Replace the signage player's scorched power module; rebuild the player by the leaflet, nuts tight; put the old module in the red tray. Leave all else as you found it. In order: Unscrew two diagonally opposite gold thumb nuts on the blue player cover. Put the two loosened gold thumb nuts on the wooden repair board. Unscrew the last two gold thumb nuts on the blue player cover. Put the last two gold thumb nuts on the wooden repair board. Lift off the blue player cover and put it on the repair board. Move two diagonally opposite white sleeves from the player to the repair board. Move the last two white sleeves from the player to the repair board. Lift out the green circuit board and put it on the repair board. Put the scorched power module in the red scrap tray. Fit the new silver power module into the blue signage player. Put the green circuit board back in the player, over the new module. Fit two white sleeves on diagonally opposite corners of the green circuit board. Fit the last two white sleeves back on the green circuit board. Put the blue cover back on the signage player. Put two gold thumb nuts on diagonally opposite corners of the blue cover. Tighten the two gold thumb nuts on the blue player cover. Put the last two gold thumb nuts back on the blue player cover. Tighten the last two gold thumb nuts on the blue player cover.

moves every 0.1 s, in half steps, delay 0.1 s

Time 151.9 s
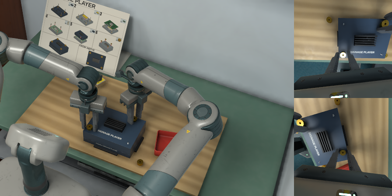C545 R507827546500600500578500563034e560749480 L463827533500600500594500467034e382745551

R499498498500656500500 L500498500500656500500e501538513
R501498497500656500500 L499500498500656500500
R501496497502656499500 L501498497500656500500
R501498497500658500500e475460498 L499500498500656500500e502534510
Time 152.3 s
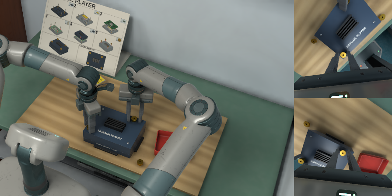C545 R507827546500600500599500483034e558743479 L463827533500600500537500407034e381751553

R499498498500658500500 L501498497500656500500
R499498498500656500500 L499498498500656500500
R499498498500656500500 L499498498500658500500
R499498498500656500500 L499500498500658500500e503530507
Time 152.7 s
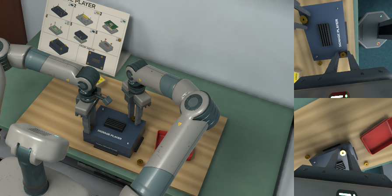C545 R507827546500600500551500414034e554736478 L463827533500600500454500411034e382756554

R499498498500656500500 L501500497500656500500
R499496498500652500500 L501498497500656500500
R501496497500614500500 L501498497500656500500
R501498497500568500500 L499498498500654500500e504528505
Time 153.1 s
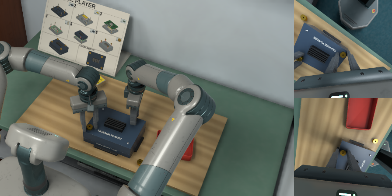C545 R507827546500600500471500404034e549729477 L464827533500600500403500476034e382761555

R501498497 L499500498500618500500
L499498498501572502500
hold
hold
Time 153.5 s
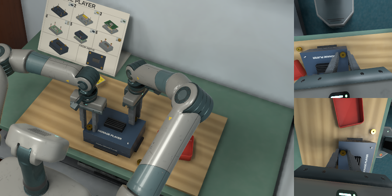C545 R507827546500600500452500412034e547727477 L463827533500600500407500536034e382764556

R499498498
hold
R499498498500500500479 L501498497500500500479
R499498498500498500500
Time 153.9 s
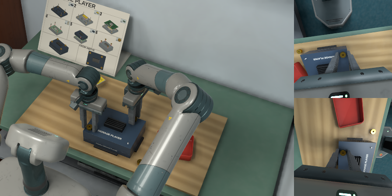C545 R507827546500600500452500412034e547727477 L463827533499600500408499538034e383764556

L501498497502494499500
L499498498502460499500
L499498498502416499500
R499498498500466500500 L499498498499378498500e498484496
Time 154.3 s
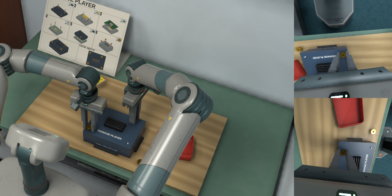C545 R507827546500600500453500412022e547727477 L463827533500600500404499529024e383764556

R502498499500420500500 L499498498499356498500
R502498499500380500500 L499498498499348498500
R502498499500358500500e530544509 L501498497502344499500e498472495
R500498500500350500500 L501498497502344499500
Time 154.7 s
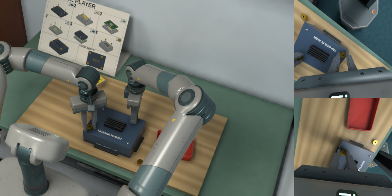C545 R507827546500600500493500400022e549730478 L463827533500600500411500455024e382761555

R500498500500346500500 L499498498502344499500
R500498500500344500500 L499498498502344499500e499470492
R500498500500344500500 L500498500502344499500
R500498500500344500500 L500498500502344499500
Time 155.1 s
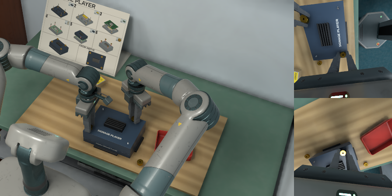C545 R507827546500600500570500428022e554736478 L463827533500600500476500403024e382756554

R500498500500344500500e521542508 L500498500502344499500e502468490
R500498500500344500500 L500498500502344499500
R499498498500344500500 L500498500502344499500
R499498498500344500500 L500498500502342499500e503464488
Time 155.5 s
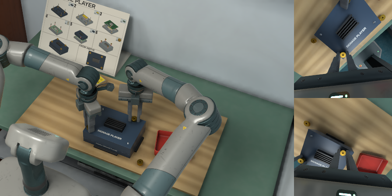C545 R507827546500600500600500505022e557743479 L463827533500600500557500418024e381751553

R499498498500344500500 L500498500500342500500
R499498498500344500500e512534503 L500498500500342500500
R501498497500344500500 L500498500500344500500
R501498497500342500500 L500498500501344502500e509462485
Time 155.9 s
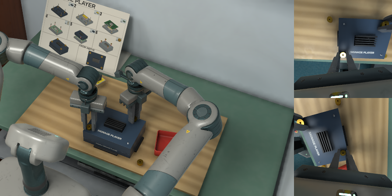C545 R507827546500600500562500579022e560749480 L463827533500600500599500489024e382745551

R501498497500342500500 L500498500501344502500
R501498497500344500500 L500498500501346502500
R501498497500344500500e505528507 L500498500501382502500
R501498497500346500500 L499498498501428502500
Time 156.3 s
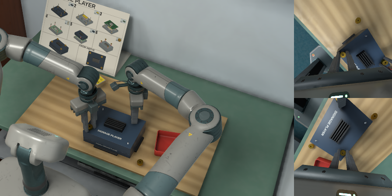C545 R507827546500600500481500598022e562754481 L463827533500600500574500567024e382739548

R501498497500378500500
R501498497500424500500
R501498497500464500500
hold
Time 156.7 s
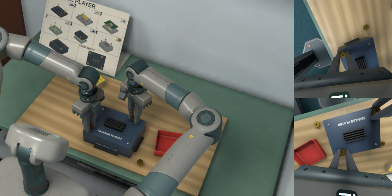C545 R507827546500600500427500569022e563757481 L463827533500600500558500581024e383737547

hold
hold
R502498499500548500512 L500498500500500500511
R502498499500596500500e492484501 L500498500500504500500
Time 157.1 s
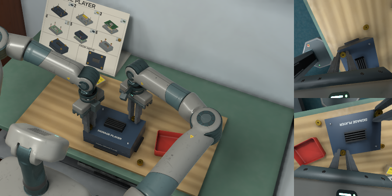C545 R507827546500600500425500567022e563757481 L463827533500600500558500581024e383737547

R501498497500634500500 L499498498500542500500
R499498498500648500500 L499498498500588500500e498524510
R497498497500654500500 L499500498500626500500
R497498499500656500500 L499500498500646500500
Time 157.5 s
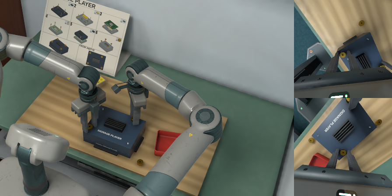C545 R507827546500600500485500599034e562754481 L463827533500600500578500563035e383738548

R499498498500656500500e488472499 L499498498500654500500
R499498498500656500500 L499498498500656500500
R499498498500656500500 L499498498500656500500e496536515
R499498498500656500500 L499498498500656500500
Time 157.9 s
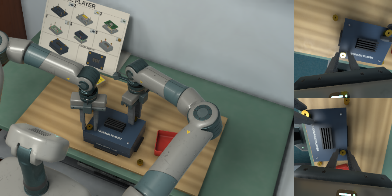C545 R507827546500600500564500577034e560750480 L464827533500600500599500485035e382744550

R499498498502656499500 L499498498500656500500
R501498497502656499500e483464496 L499500498500656500500
R499498498502656499500 L499500498500656500500
R499496498500656500500 L499498498500656500500e500534511
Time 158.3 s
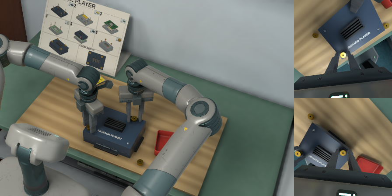C545 R507827546500600500600500502034e558745480 L463827533500600500554500416035e382750552

R499498498500656500500 L501498497500656500500
R499498498500658500500 L499498498500656500500
R501498497500658500500e472460497 L501500497500656500500e501532508
R501498497500656500500 L499500498500656500500
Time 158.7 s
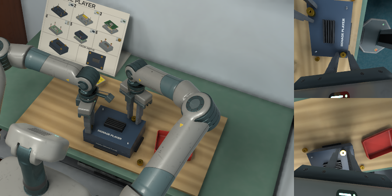C545 R507827546500600500567500426034e555738479 L463827533500600500472500404035e382755554

R499496498502656499500 L499498498500656500500
R499498498500656500500 L499498498500656500500
R499498498500648500500 L499498498500656500500e507530506
R501498497500610500500 L501498497500656500500
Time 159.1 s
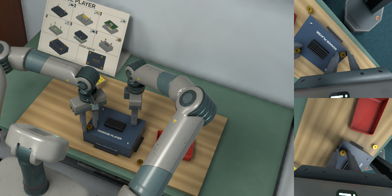C545 R507827546500600500488500401034e550731478 L463827533500600500409500458035e382760555

L501500497501652502500
L501498497501614502500
L499500498501568502500
L499498498500530500500
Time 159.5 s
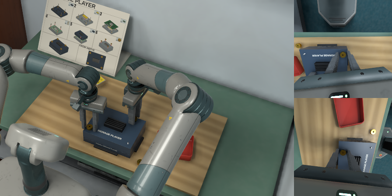C545 R507827546500600500453500412034e547727477 L463827533500600500405500531035e382764556

hold
R499498498
hold
R499498498500500500479 L501498497500500500479
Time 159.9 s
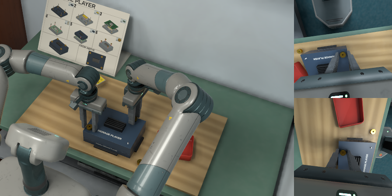C545 R507827546500600500452500412034e547727477 L463827533500600500408500538035e382765556

L501498497500498500500
R499498498500498500500 L499498498500492500500e504496498
L499498498500456500500e501488497
L499498498500412500500
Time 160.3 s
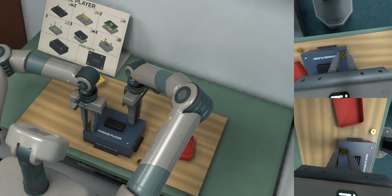C545 R507827546500600500453500412025e547727477 L463827533500600500407500536024e382765556

R502498499500464500500 L499498498500374500500
R502498499500416500500 L499498498500356500500e502478495
R502498499500376500500 L499498498500348500500
R502498499500356500500 L499498498500346500500
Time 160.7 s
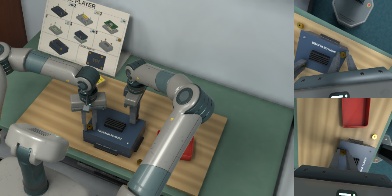C545 R507827546500600500476500403023e548728478 L463827533500600500404500472024e382762556

R502498499500348500500e532546508 L499498498500344500500e499472492
R502498499500346500500 L499498498500344500500
R502498499500344500500 L499498498500344500500
R502498499500344500500 L499498498500344500500e500468491
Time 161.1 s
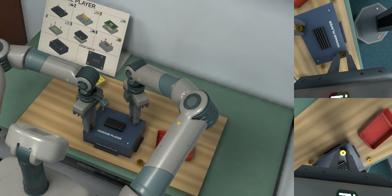C545 R507827546500600500555500416023e553735478 L463827533500600500457500410024e381757554

R502498499500344500500 L499498498500342500500
R502498499500344500500e520542506 L501498497500342500500
R502498499500344500500 L501498497500342500500
R502498499500344500500 L501498497500344500500
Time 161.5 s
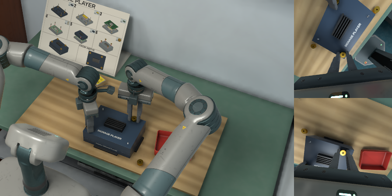C545 R507827546500600500599500486023e557742479 L463827533500600500541500409024e381752553

R502498499500344500500 L501498497500344500500e506468489
R502498499500344500500 L501498497500344500500
R500498500500344500500e510534507 L501498497500344500500
R500498500500344500500 L499498498500344500500
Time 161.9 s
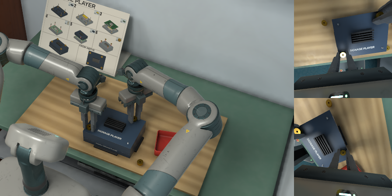C545 R507827546501600500575500566023e560748480 L463827533500600500596500470024e382747551

R500498500500344500500 L499498498500344500500e506460484
R502498499500344500500 L499498498500344500500
R502498499500344500500 L499498498500348500500
R502498499500344500500e503528507 L499498498500386500500
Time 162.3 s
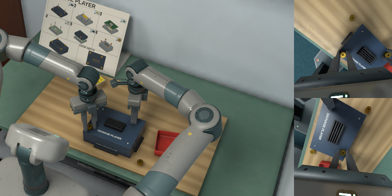C545 R507827546500600500500500600023e561753480 L463827533500600500585500552024e382740549

R501498497500346500500 L499498498500432500500
R501498497500382500500
R501498497500428500500
hold
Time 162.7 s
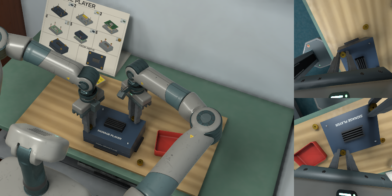C545 R507827546500600500431500573023e563757481 L463827533500600500559500581024e383737547

hold
hold
hold
R501498497500548500510 L499498498500500500510
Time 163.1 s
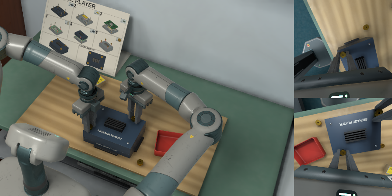C545 R507827546500600500425500566023e563757481 L464827533500600500558500581024e383737547

R501498497500596500500 L499498498500504500500
R499498498500634500500e491478500 L499498498500542500500
R497498499500648500500 L501498497500588500500
R497498499500654500500 L499500498500626500500e500536515
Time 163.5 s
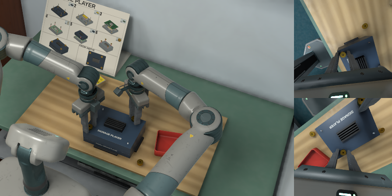C545 R507827546500600500465500594033e562756481 L464827533500600500566500575034e383737547

R499498498500656500500 L499500498500646500500
R499498498500656500500 L499498498500654500500
R499498498500656500500e488472499 L499498498502656499500
R499498498500656500500 L499498498502656499500
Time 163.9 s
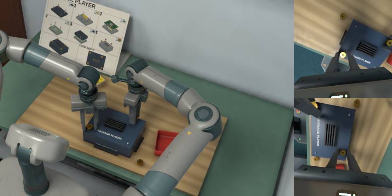C545 R507827546500600500547500588033e561751480 L463827533500600500600500507034e382743550

R499496498502656499500 L499498498500656500500e499536513
R499498498502656499500 L499498498500656500500
R499498498502656499500e485466496 L500498500500656500500
R499498498501656502500 L499500498500656500500
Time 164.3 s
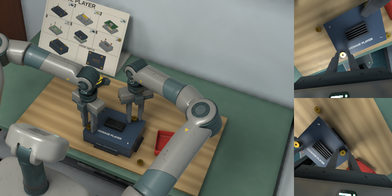C545 R507827546501600500597500523033e559746480 L463827533500600500571500429034e382748552

R501498497501656502500 L499500498500656500500
R501498497500656500500e477462497 L501500497500656500500e504534509
R499498498500656500500 L499498498500656500500
R499498498500656500500 L499498498500656500500
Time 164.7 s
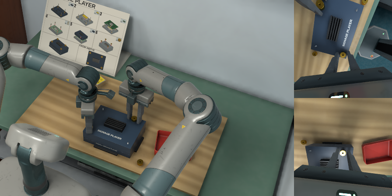C545 R507827546500600500581500442033e557740479 L464827533500600500493500400034e381754554

R499496498500656500500 L499498498500656500500e503530507
R499498498500656500500 L499498498500656500500
R499498498500656500500 L501498497500656500500
R501498497500650500500 L499500498500656500500
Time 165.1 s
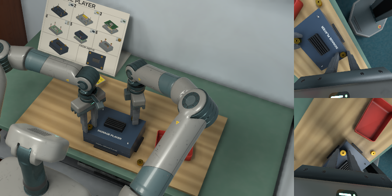C545 R507827546500600500510500400033e552734478 L463827533500600500420500440034e382759555

R501498497500610500500 L499498498500658500500e507530506
R499496498500564500500 L499498498501652502500
L501498497500614500500
L501500497500568500500
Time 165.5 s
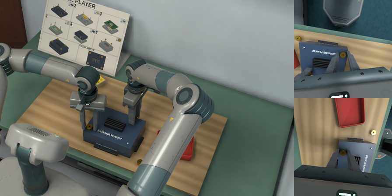C545 R507827546500600500454500411033e548728477 L463827533500600500402500519034e382763556

hold
hold
hold
L499498498
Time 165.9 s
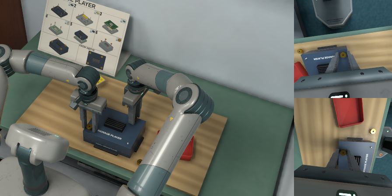C545 R507827546500600500452500412033e547728477 L464827533500600500408500538034e382765556

R501500497500500500479 L499498498502500499479
R501500497500498500500 L499498498502498499500
L499498498500492500500
L499498498500456500500
R501498497500498500500 L499498498500412500500e503484497
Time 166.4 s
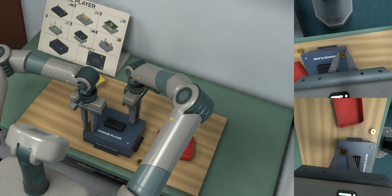C545 R507827546500600500453500412024e548728477 L463827533500600500407500537023e382765556

R501498497500462500500 L499498498500374500500
R501498497500416500500e518526505 L499498498500356500500e499470494
R501498497500376500500 L499498498500348500500
R501498497500356500500 L499498498500346500500
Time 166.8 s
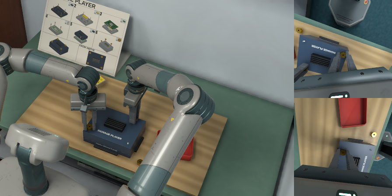C545 R507827546500600500468500405024e549729478 L463827533500600500402500482022e382762556

R501498497500348500500 L499498498500344500500
R501498497500346500500 L500498500500344500500e499472494
R501498497500344500500 L500498500500342500500
R501498497500344500500 L499498498500342500500
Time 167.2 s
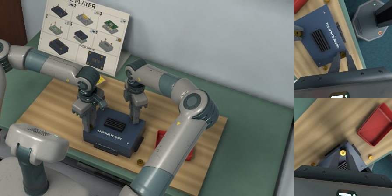C545 R507827546500600500546500411024e554736478 L463827533500600500448500415022e382758555

R501498497500344500500e522542506 L499498498500342500500e500468491
R501498497500344500500 L499498498500344500500
R501498497500344500500 L499498498500344500500
R501498497500344500500 L499498498500344500500
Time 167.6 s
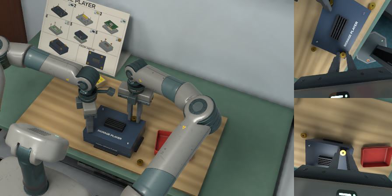C545 R507827546500600500597500476024e557742479 L463827533500600500531500405022e381752553

R501498497500344500500e513538505 L499498498500344500500e503466488
R503498497500344500500 L499498498500344500500
R503498497500344500500 L499498498500344500500
R503498497500344500500e510534507 L499498498500344500500
